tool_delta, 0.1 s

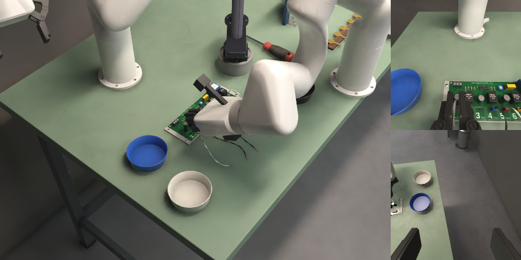R -357 569 748, 38 71 -59, -80 -7 -60, 89. L -16 815 775, -66 53 53, 62 0 78, 7. Camera 897, -2 74 67, 100 2 0

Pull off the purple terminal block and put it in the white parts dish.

R500500500 L533491470510499493493
